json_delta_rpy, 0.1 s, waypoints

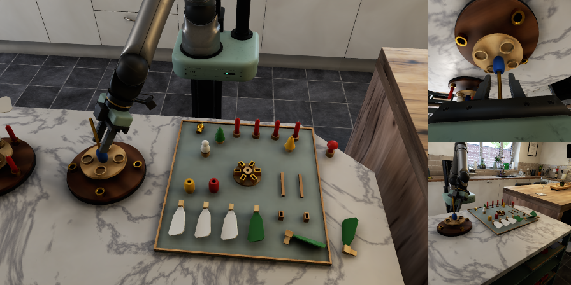R 643 -195 983, 33 -43 -84, 79 61 0, 36. Base. Camera 1302 162 1699, -69 -6 -72, -9 100 0

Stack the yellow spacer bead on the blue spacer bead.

{"arm": {"position": {"x": -2.8, "y": 29.9, "z": 10.0}, "rotation": {"roll": 0.0, "pitch": 0.0, "yaw": -5.4}}, "base": {"forward": 0.2, "left": 0.4, "turn_left": 0.0}}
